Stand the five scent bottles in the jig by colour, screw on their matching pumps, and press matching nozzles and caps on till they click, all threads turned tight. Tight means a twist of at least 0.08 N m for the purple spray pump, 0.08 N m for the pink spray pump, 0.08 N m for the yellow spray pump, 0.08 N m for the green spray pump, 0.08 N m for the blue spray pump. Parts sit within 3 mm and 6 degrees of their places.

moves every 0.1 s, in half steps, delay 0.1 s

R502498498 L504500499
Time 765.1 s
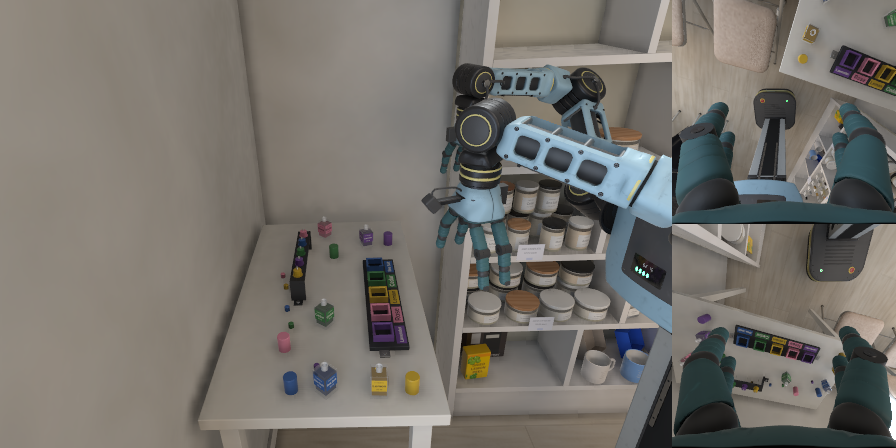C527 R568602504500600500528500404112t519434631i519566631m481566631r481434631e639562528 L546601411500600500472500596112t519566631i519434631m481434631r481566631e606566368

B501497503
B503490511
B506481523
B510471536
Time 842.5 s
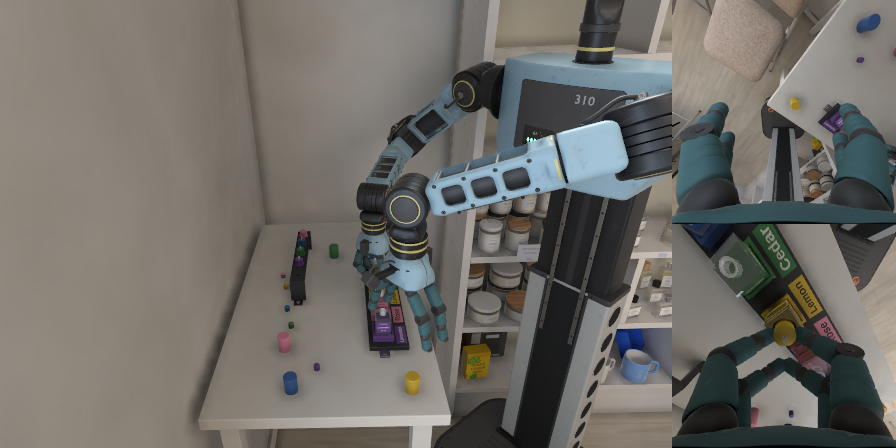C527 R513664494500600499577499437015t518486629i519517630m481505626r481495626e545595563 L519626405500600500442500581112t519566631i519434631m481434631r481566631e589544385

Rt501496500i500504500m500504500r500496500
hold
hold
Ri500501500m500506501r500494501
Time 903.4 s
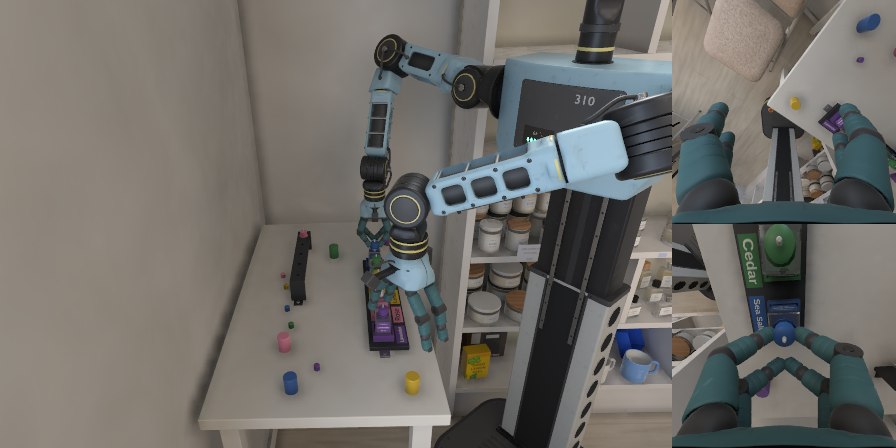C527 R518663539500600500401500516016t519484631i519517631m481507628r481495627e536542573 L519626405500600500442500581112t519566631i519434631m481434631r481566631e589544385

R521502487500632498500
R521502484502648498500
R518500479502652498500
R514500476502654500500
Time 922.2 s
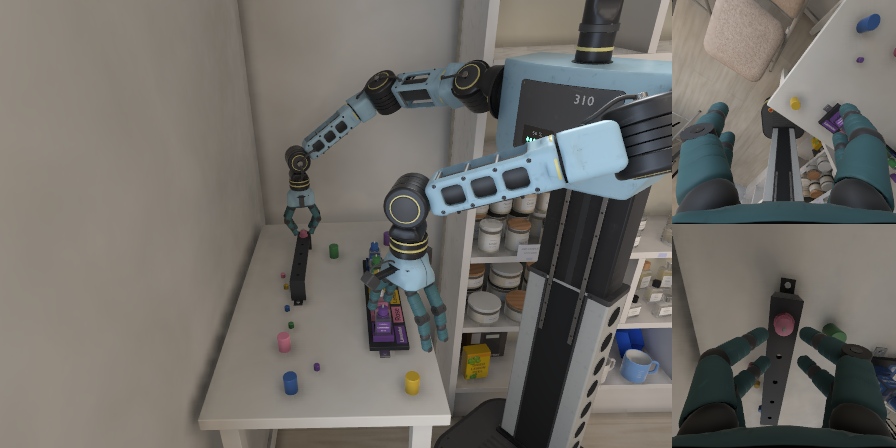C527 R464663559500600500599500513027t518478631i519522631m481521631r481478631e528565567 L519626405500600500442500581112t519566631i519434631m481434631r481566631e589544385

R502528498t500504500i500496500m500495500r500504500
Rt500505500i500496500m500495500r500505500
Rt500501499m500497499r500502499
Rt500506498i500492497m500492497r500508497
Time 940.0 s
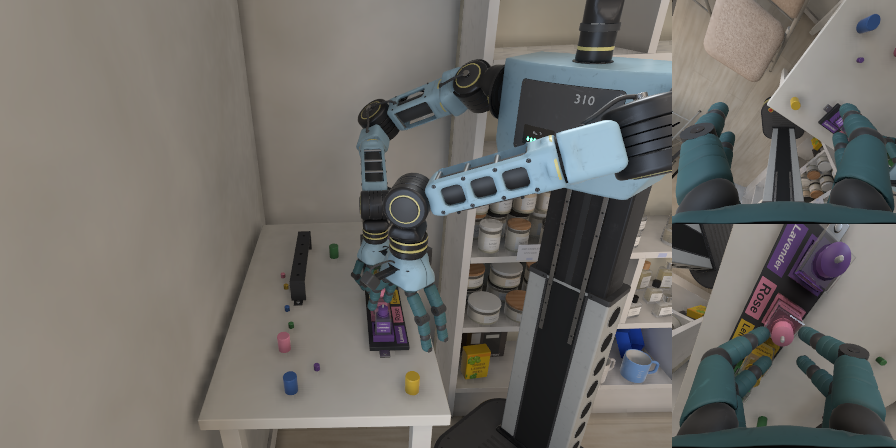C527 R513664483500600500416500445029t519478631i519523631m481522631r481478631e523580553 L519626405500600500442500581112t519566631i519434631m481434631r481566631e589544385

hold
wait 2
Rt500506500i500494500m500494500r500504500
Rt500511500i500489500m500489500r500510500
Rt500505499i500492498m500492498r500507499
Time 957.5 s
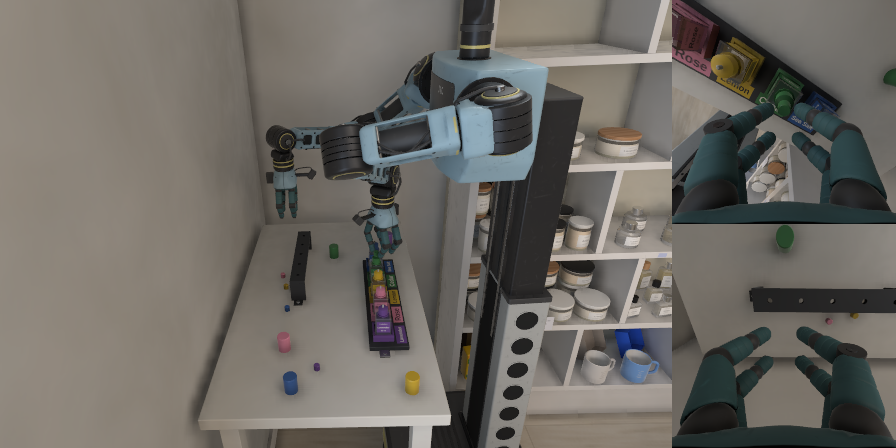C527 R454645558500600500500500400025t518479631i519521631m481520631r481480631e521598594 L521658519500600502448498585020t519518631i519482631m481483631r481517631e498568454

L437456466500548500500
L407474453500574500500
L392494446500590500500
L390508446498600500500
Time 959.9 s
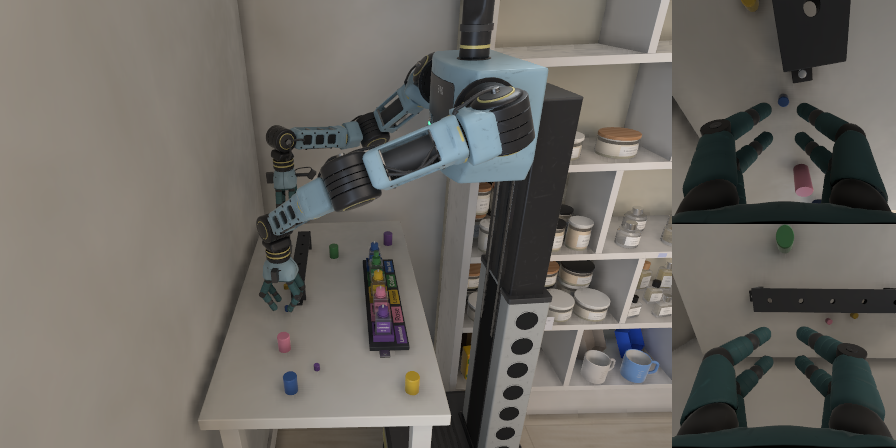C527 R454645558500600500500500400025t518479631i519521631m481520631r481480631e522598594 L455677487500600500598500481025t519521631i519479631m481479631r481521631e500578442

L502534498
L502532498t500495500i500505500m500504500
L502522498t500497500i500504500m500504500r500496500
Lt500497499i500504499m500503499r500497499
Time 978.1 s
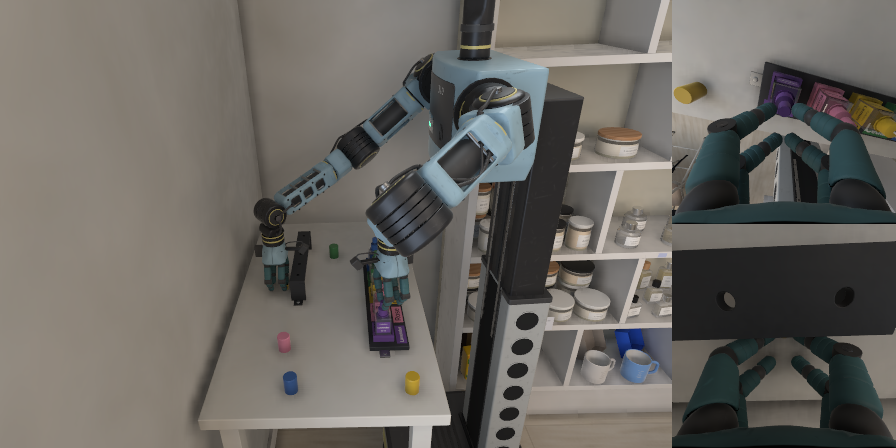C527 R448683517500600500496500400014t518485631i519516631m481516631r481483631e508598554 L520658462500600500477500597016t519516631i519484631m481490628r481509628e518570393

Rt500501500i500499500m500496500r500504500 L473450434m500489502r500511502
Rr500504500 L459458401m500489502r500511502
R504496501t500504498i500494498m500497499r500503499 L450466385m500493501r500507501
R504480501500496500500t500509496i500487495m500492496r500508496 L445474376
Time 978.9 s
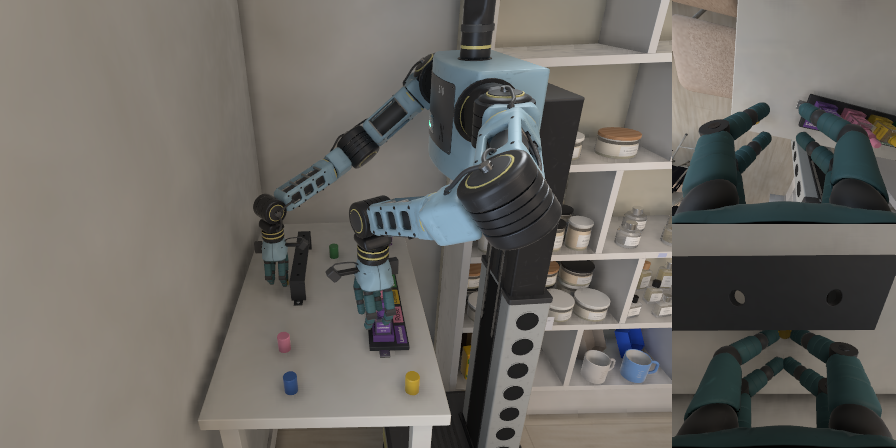C527 R448677516500600500500500400008t518489631i519513631m481505628r481493628e508598558 L507646432500600501477499597029t519523631i519477631m481478631r481522631e546558375

R545378488500442500500e501494559 L453490390
R567386480500432500500 L463498412
R586400473500428498500 L473504438
R606424466500422498500 L486506467
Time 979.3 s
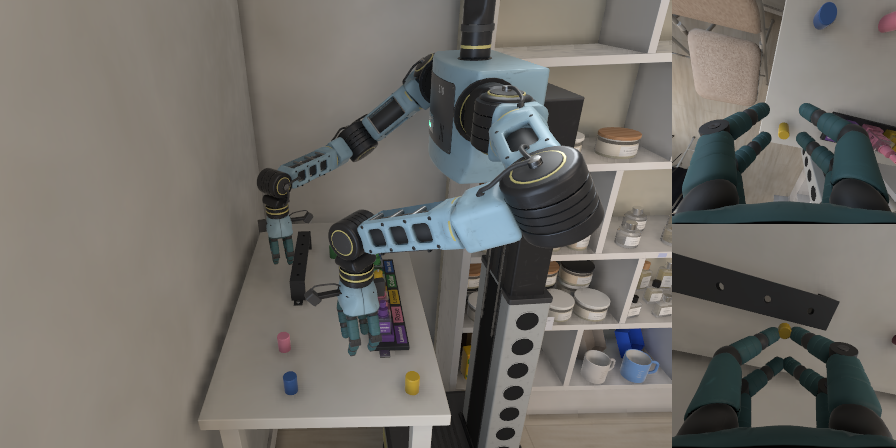C527 R456656514499600500534501406008t518489631i519513631m481505628r481493628e509597571 L498645411500600501477499597030t519523631i519477631m481478631r481522631e556557373

R619444463500420498500
R628466458500418498500 L500500498
R632482457500418498500
R634496455501418496500
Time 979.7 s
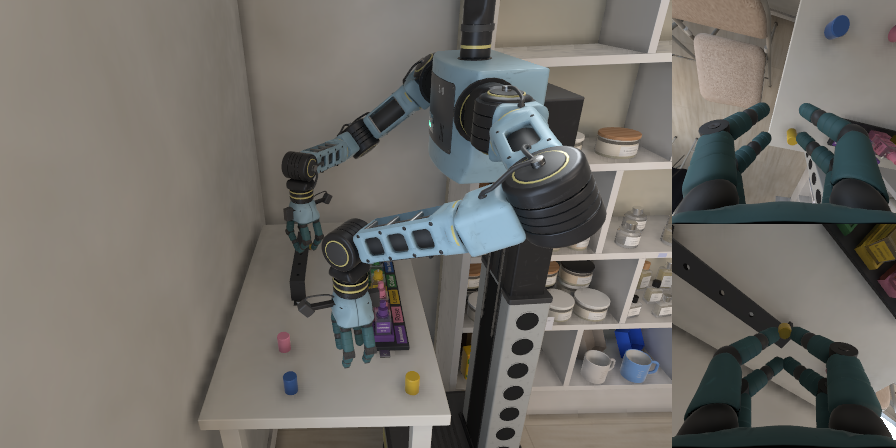C527 R474647507498600500572501431008t518489631i519513631m481505628r481493628e511598575 L496645408500600500477500597030t519523631i519477631m481478631r481522631e556557373

R634506455501420496500
R634516455500424498500
R632522457500430498500
R623526459500440498500
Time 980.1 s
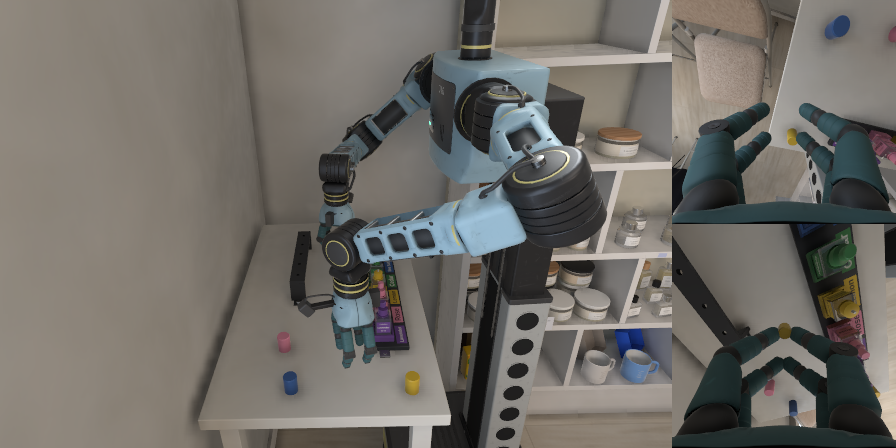C527 R496649500499600500595501469008t518489631i519513631m481505628r481493628e513601574 L496645408500600500477500597030t519523631i519477631m481478631r481522631e556557373

R610528465500450498500
R586528473498464498500
R560526482498476498500
R534518490498486498500
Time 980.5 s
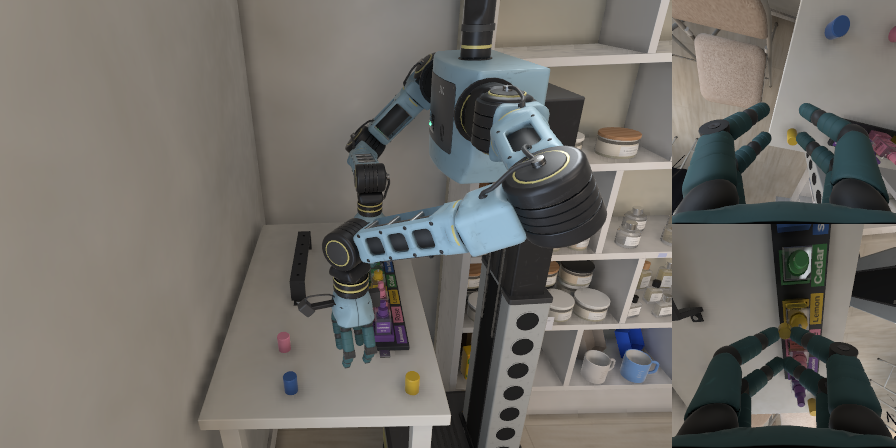C527 R512653494499600501600501494008t518489631i519513631m481505628r481493628e515603571 L497645408500600500477500597030t519523631i519477631m481478631r481522631e556557373

hold
R506502501500498500500
R502500502
hold
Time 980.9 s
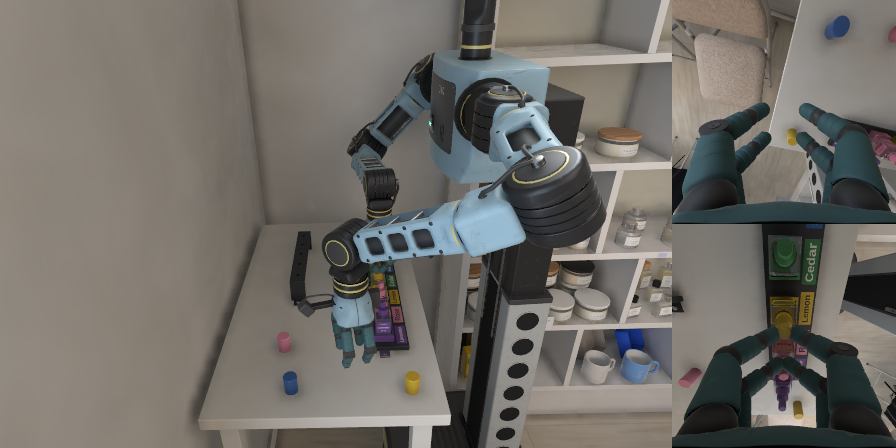C527 R516655493500600500600500500008t518489631i519513631m481505628r481493628e515604569 L496645408500600500477500597030t519523631i519477631m481478631r481522631e556557373

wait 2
R500502500498500498500
R500506500
R500512500
R502516502
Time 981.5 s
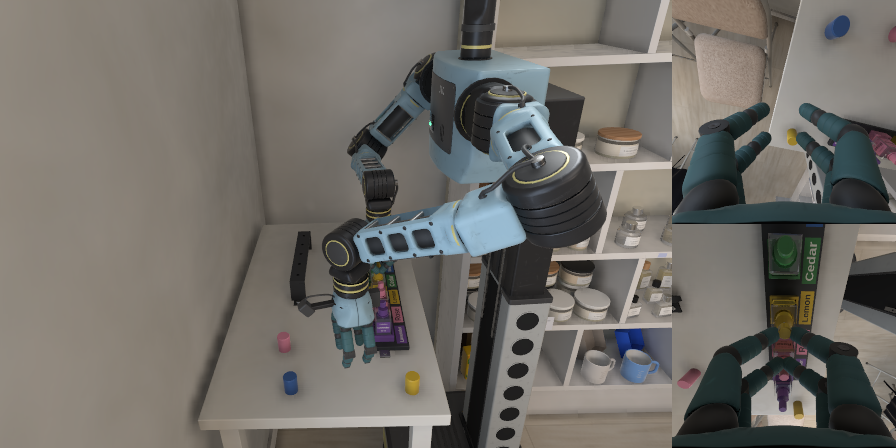C527 R516656493501600500600499500008t518489631i519513631m481505628r481493628e516604569 L496645408500600500477500597030t519523631i519477631m481478631r481522631e556557373

R502516502
R502514502
hold
hold
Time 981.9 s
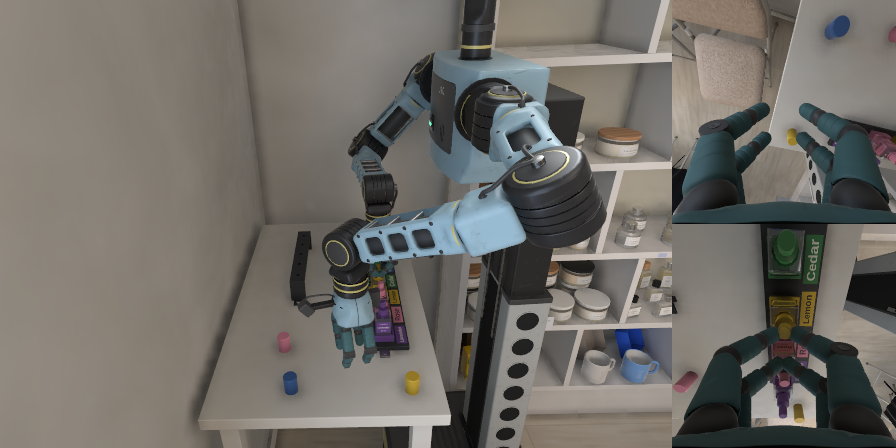C527 R516658493501600500600499500008t518489631i519513631m481505628r481493628e516605569 L496645408500600500477500597030t519523631i519477631m481478631r481522631e556557373

hold
hold
Rt500505498i500491496m500496498r500504498
Rt500501500i500501500m500499500r500499500
Rt500498500i500502500m500502500r500498500
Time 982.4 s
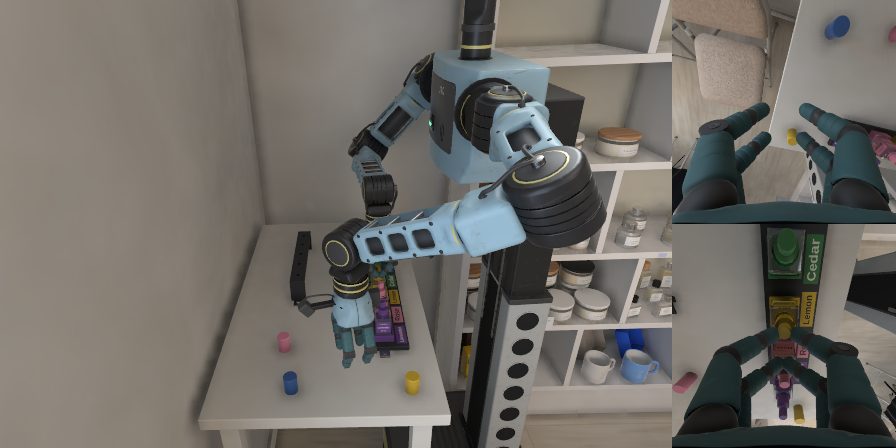C527 R516659493501600500600499500009t518488631i519514631m481505629r481492629e516605569 L496645408500600500477500597030t519523631i519477631m481478631r481522631e556557373

Rt500496500i500504500m500504500r500496500
Rt500494500i500505500m500508501r500494501
Rt500494500m500509502r500493502
Rt500497500i500502500m500508502r500494502
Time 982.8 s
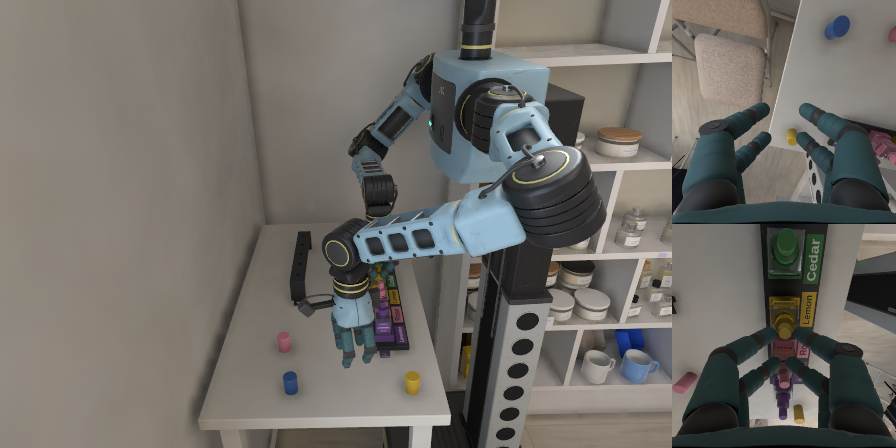C527 R516659493501600500600499500018t518484631i519518631m481511629r481488629e516605569 L496645408500600500477500597030t519523631i519477631m481478631r481522631e556557373

Rm500506501r500495501
Ri500499500m500504501r500497501
hold
R502490500
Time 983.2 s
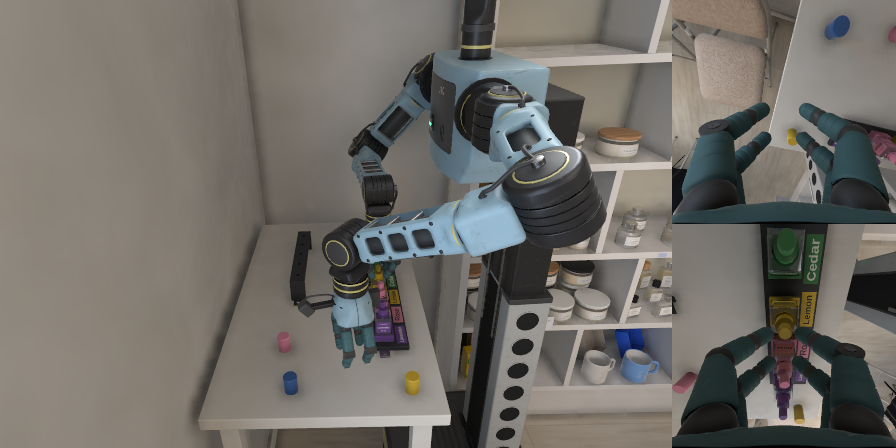C527 R516659493501600500600499500021t518482631i519519631m481517631r481483631e516605570 L496645408500600500477500597030t519523631i519477631m481478631r481522631e556557373

R502470502r500499500
R503458519t500488500i500512500m500513500r500487500
R503458551t500476500i500524500m500524500r500476500
R505468584t500478500m500523500r500477500
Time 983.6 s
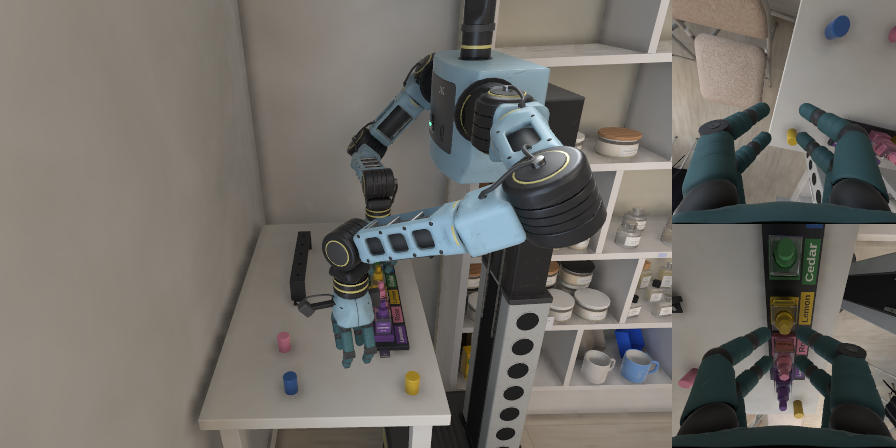C527 R516654494501600499600499500032t518475631i519524632m481524631r481476631e515604570 L496645408500600500477500597030t519523631i519477631m481478631r481522631e556557373

R505478609500502500500
R505486619
R506494623502502500500
R507500621502502500500r500499500
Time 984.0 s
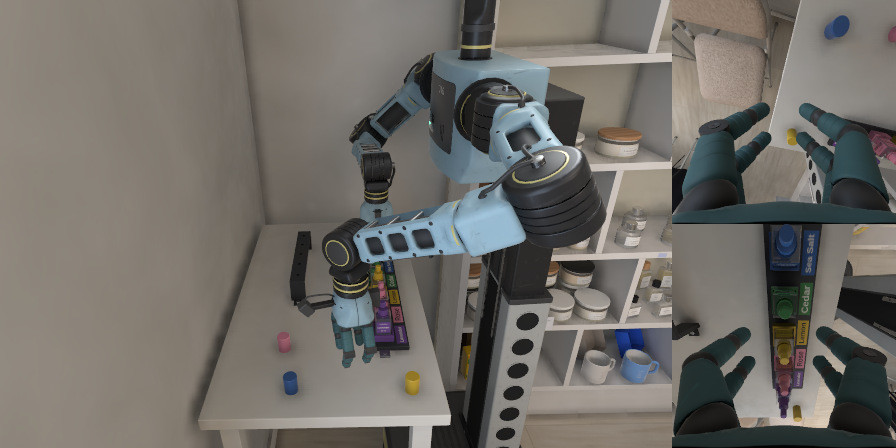C527 R516650511500600499600500499068t518458631i519542631m481542631r481458631e518600585 L496645408500600500477500597030t519523631i519477631m481478631r481522631e556557373

R506506615
R504512600502502500500
R505520584
R503530560
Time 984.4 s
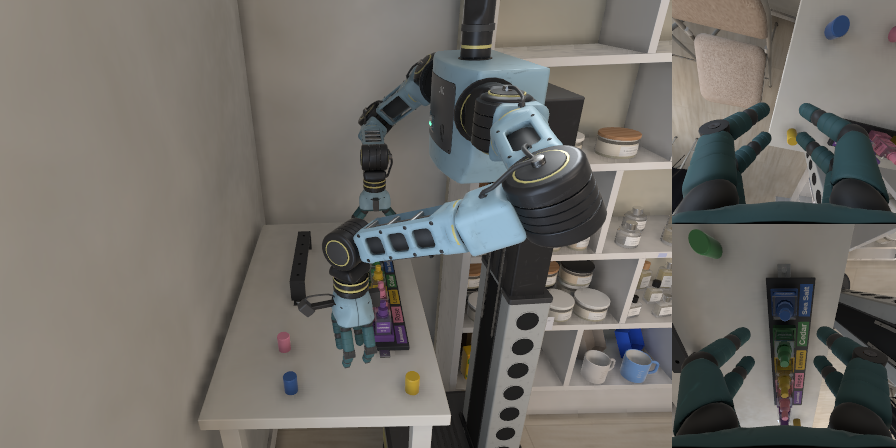C527 R517652531500600499600500498069t518457631i519542631m481543631r481457631e527591606 L496645408500600500477500597030t519523631i519477631m481478631r481522631e556557373

R504542533
R501548514
R503552505
R502554500
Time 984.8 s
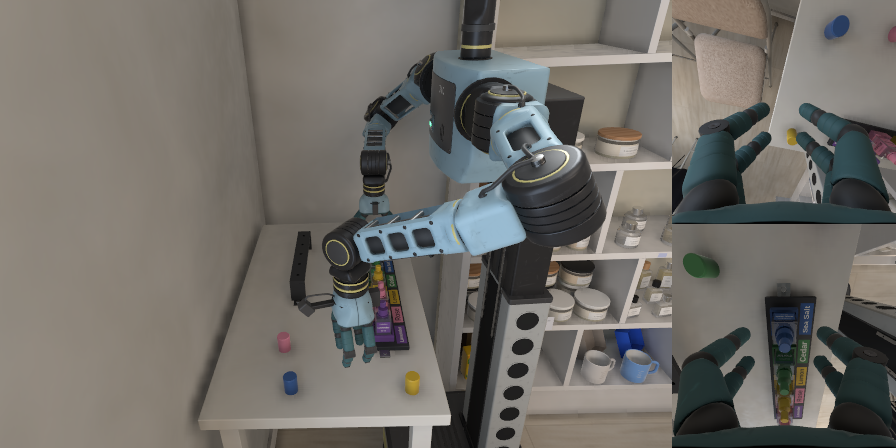C527 R517660535500600500600500498069t518457631i519542631m481543631r481457631e531591609 L496645408500600500477500597030t519523631i519477631m481478631r481522631e556557373

R502556500
R504558501
R502560500
R502558500
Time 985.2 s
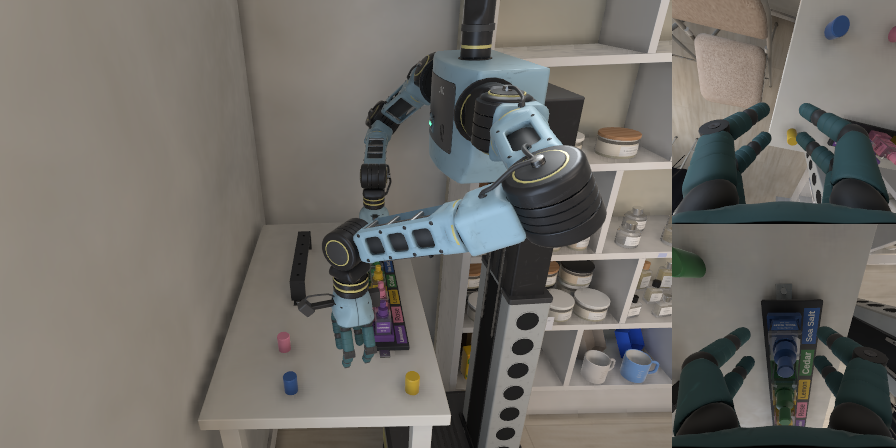C527 R517669535500600500600500498069t518457631i519542631m481543631r481457631e532594607 L496645408500600500477500597030t519523631i519477631m481478631r481522631e556557373

R502556500
R502544500
hold
hold
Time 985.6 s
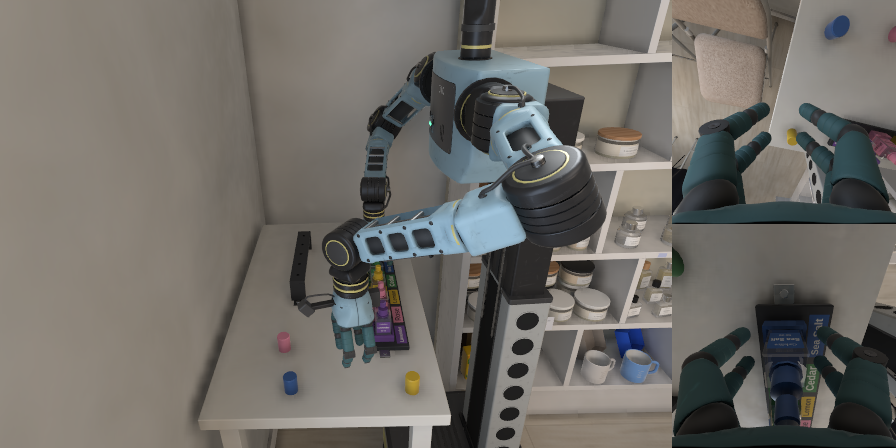C527 R517677535500600500600500498069t518457631i519542631m481543631r481457631e532596605 L496645408500600500477500597030t519523631i519477631m481478631r481522631e556557373

hold
R502500502
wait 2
R502506500
R502516500
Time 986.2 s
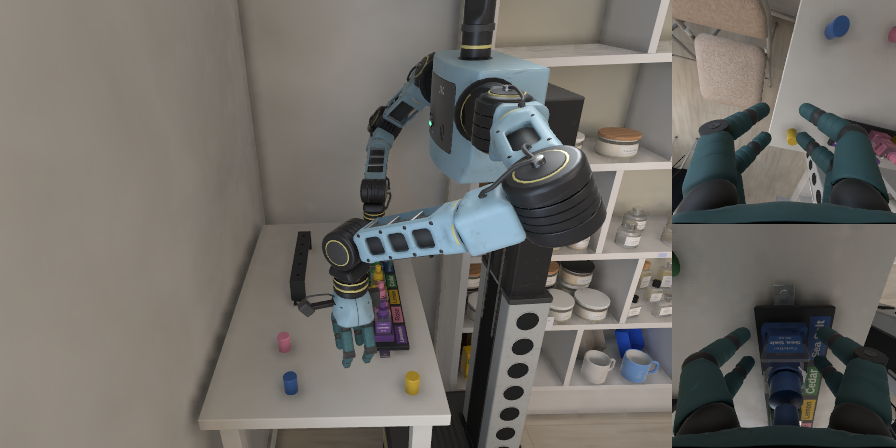C527 R517678535500600500600500498069t518457631i519542631m481543631r481457631e532596605 L496645408500600500477500597030t519523631i519477631m481478631r481522631e556557373

R502524500
R502528500
R502526502
R502528502
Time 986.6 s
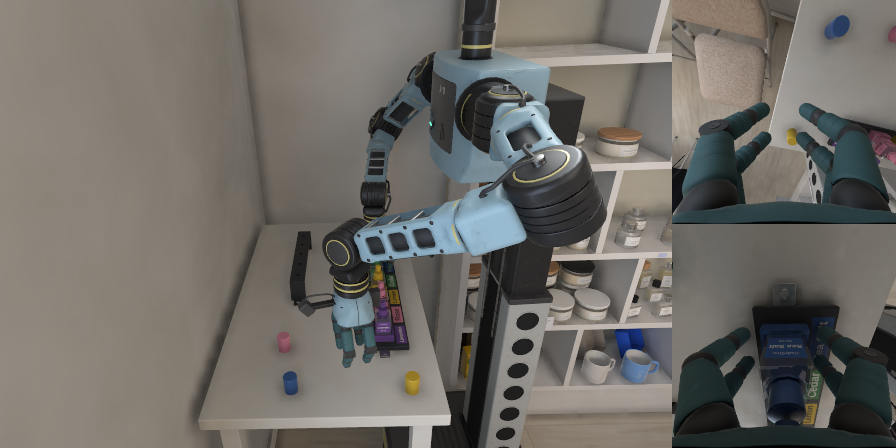C527 R517680534500600500600500498069t518457631i519542631m481543631r481457631e533597604 L497645408500600500477500597030t519523631i519477631m481478631r481522631e555557373

hold
hold
R503526505
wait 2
R503510505
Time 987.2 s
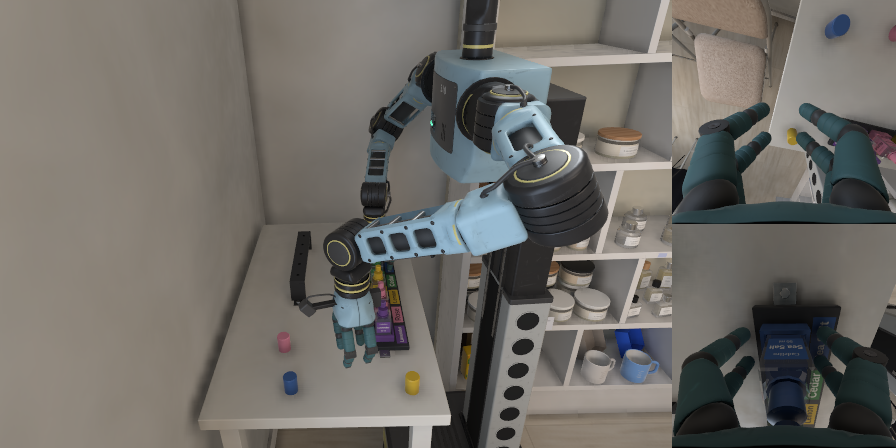C527 R517680534500600499600500498069t518457631i519542631m481543631r481457631e533597604 L497645408500600500477500597030t519523631i519477631m481478631r481522631e555557373

R504496503
R503488496
R501482486 L500498502
R500482457e479514472
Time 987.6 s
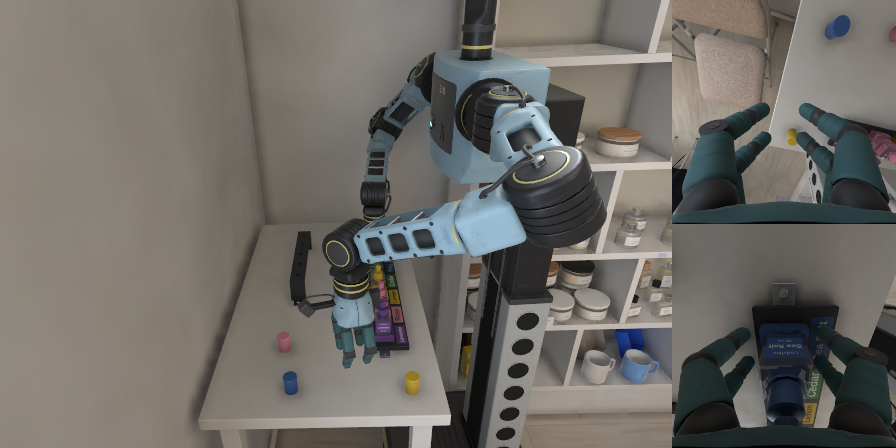C527 R517679534500600500600500498069t518457631i519542631m481543631r481457631e532598604 L496646408500600500477500597030t519523631i519477631m481478631r481522631e556557373

R500486431e470526450
R501492415e467534433
R501498417
R502504435
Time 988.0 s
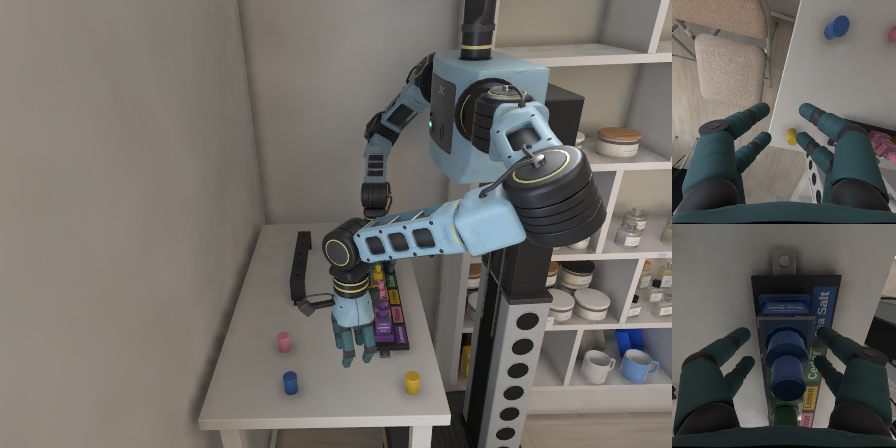C527 R517677523500600500600500498069t518457631i519542631m481543631r481457631e528602594 L496645408500600500477500597030t519523631i519477631m481478631r481522631e556557373

R501508460
R501512482
R501516496
R502522500
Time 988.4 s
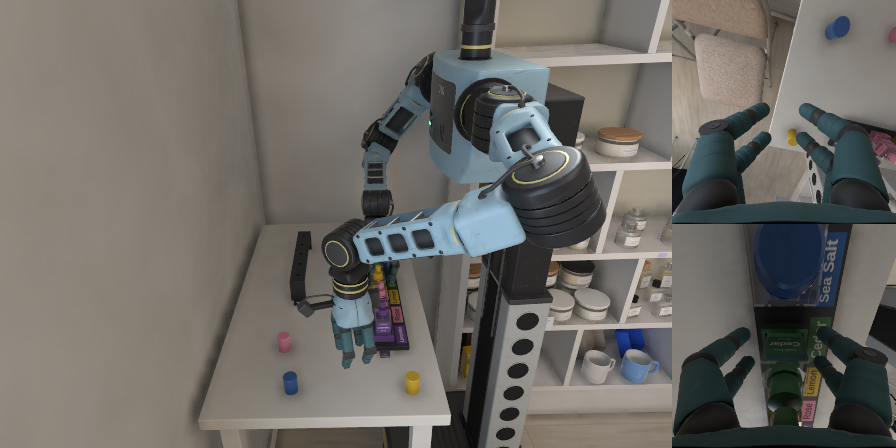C527 R516678516500600500600500498069t518457631i519542631m481543631r481457631e527605590 L496645408500600500477500597030t519523631i519477631m481478631r481522631e556557373

R502526502
R502526502
R504528503
hold
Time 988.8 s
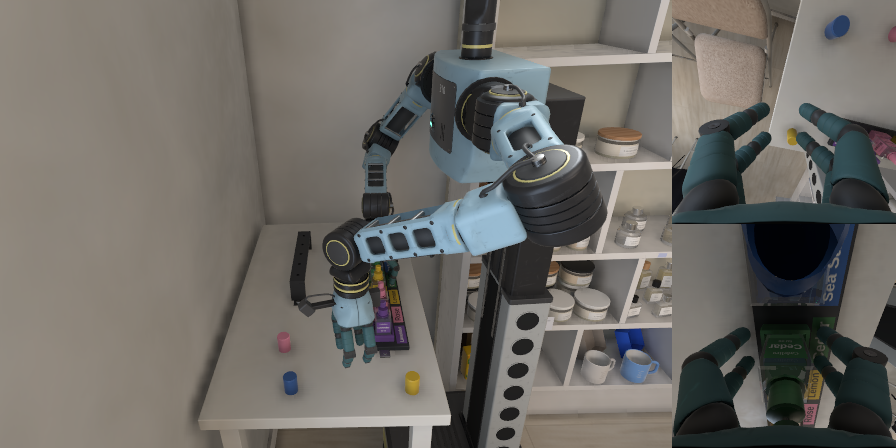C527 R516680516500600500600500498069t518457631i519542631m481543631r481457631e527605589 L497645408500600500477500597030t519523631i519477631m481478631r481522631e555557373

hold
hold
R503510505
R504496503
R503488496
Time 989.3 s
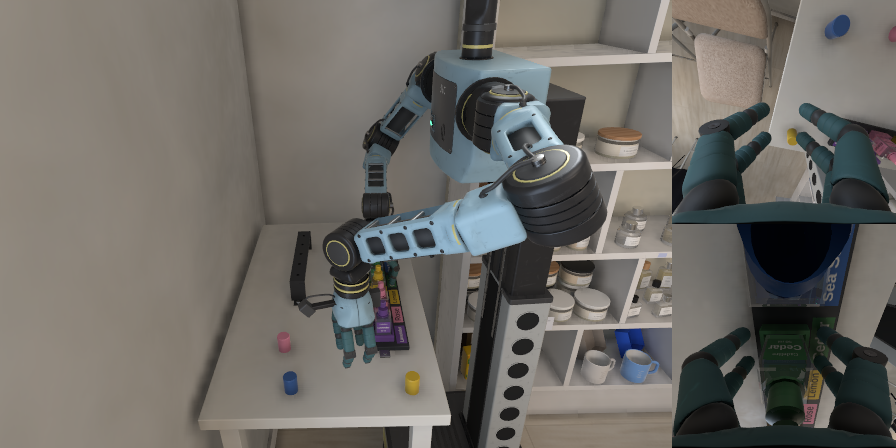C527 R516680516500600499600500498069t518457631i519542631m481543631r481457631e527605589 L497646408500600500477500597030t519523631i519477631m481478631r481522631e555557373

R501482486
R502482458
R502486433
R501492417
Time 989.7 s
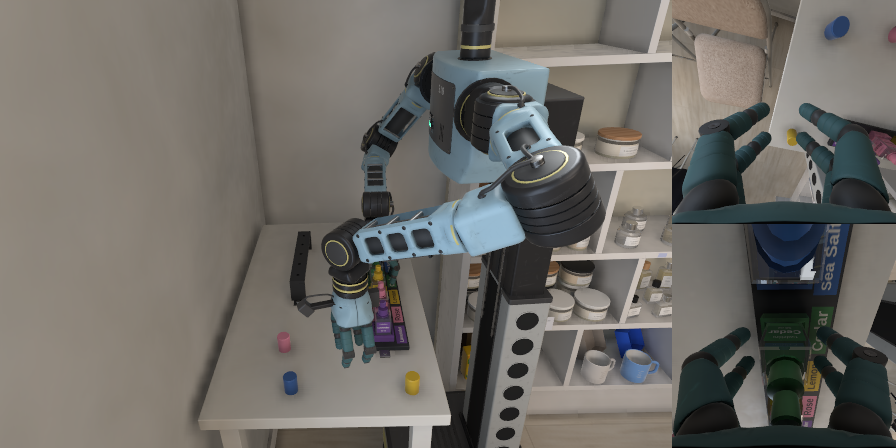C527 R516678512500600500600500498069t518457631i519542631m481543631r481457631e526606587 L496645408500600500477500597030t519523631i519477631m481478631r481522631e556557373

R499496416
R500502435
R499508459
R501514484
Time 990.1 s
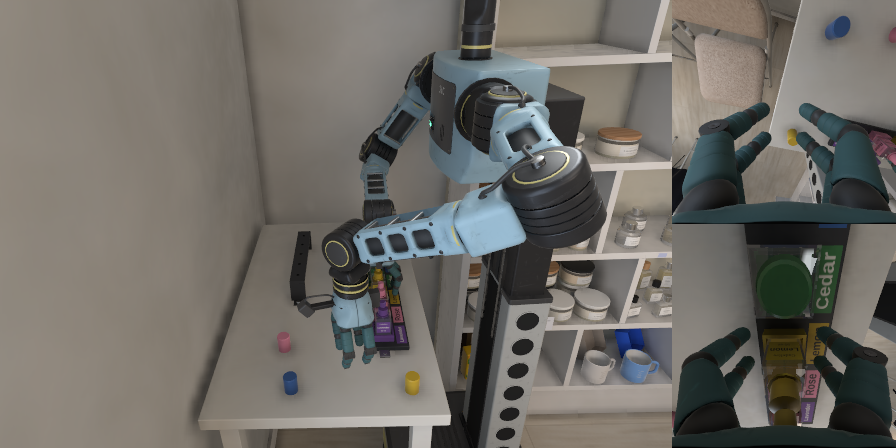C527 R516677499500600501600500498069t518457631i519542631m481543631r481457631e524609575 L496646408500600500477500597030t519523631i519477631m481478631r481522631e556557373

R503516496
R504520501
R502524500
R502526502
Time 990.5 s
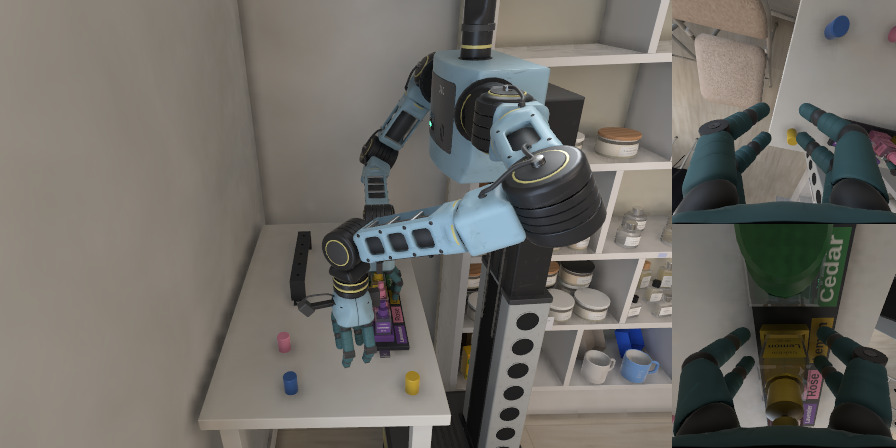C527 R516680498500600500600500498069t518457631i519542631m481543631r481457631e524610572 L496645408500600500477500597030t519523631i519477631m481478631r481522631e556557373

R502526502
R501526504
hold
hold
hold
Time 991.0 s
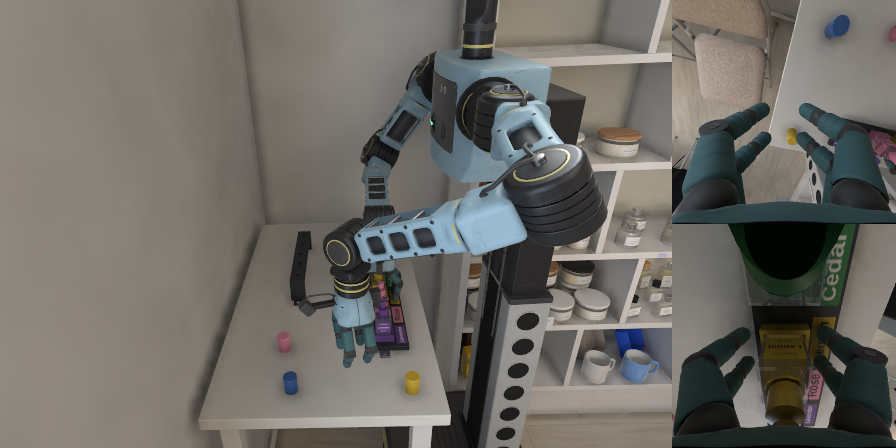C527 R516680497500600499600500498069t518457631i519542631m481543631r481457631e524610572 L497645408500600500477500597030t519523631i519477631m481478631r481522631e555557373

R503510505
R503494505
R503486496
R501482486
R502482458
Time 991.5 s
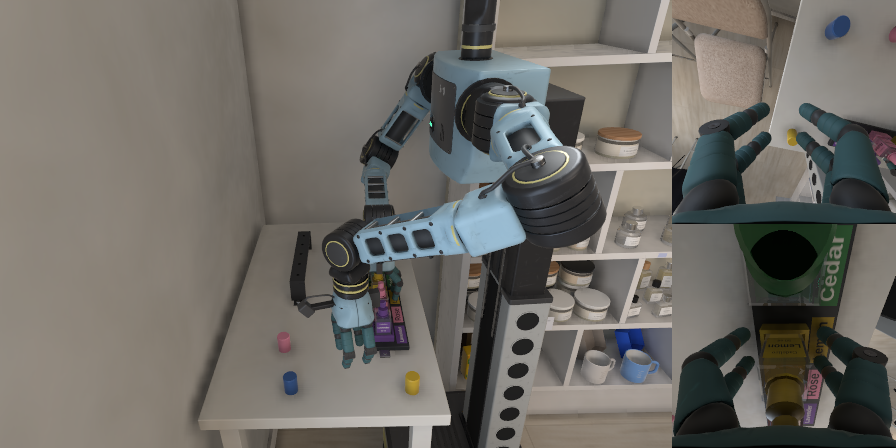C527 R516679497500600500600500498069t518457631i519542631m481543631r481457631e524610572 L496646408500600500477500597030t519523631i519477631m481478631r481522631e555557373

R502486433
R501492417
R499498416
R499504437
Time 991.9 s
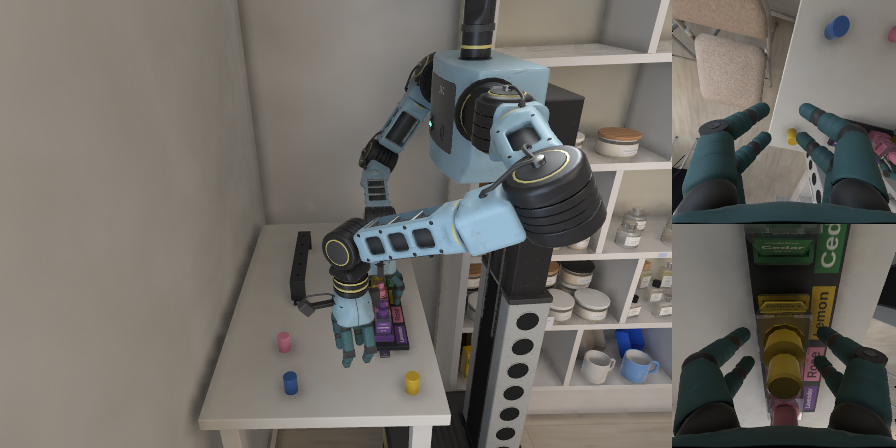C527 R516677488500600500600500498069t518457631i519542631m481543631r481457631e523611563 L496645408500600500477500597030t519523631i519477631m481478631r481522631e556557373

R501508462
R503512484
R503514496498500502500
R502520500
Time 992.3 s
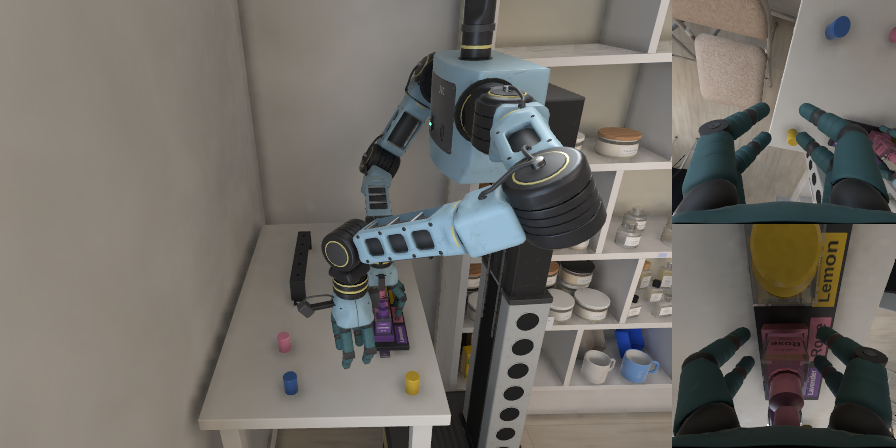C527 R516678479500600500600500498069t518457631i519542631m481543631r481457631e523611554 L496645408500600500477500597030t519523631i519477631m481478631r481522631e555557373

R502524500
R502526502
R502526502
R501526504
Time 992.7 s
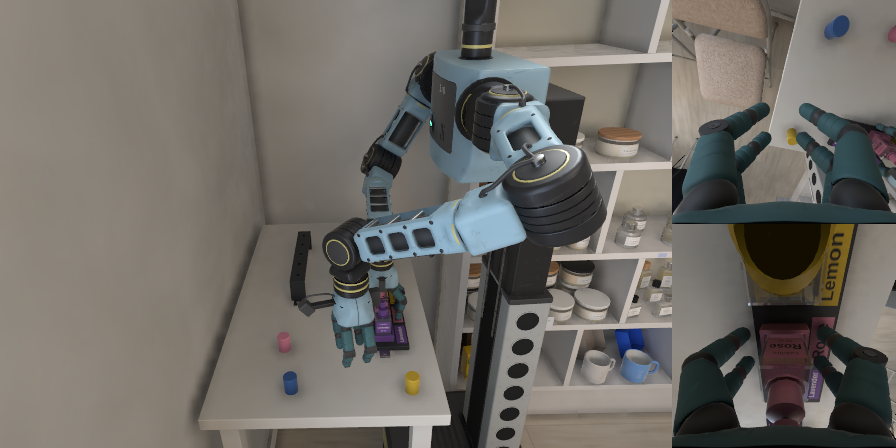C527 R516680479500600499600500498069t518457631i519542631m481543631r481457631e524611554 L497645408500600500477500597030t519523631i519477631m481478631r481522631e555557373

hold
hold
R503504505
R503484505
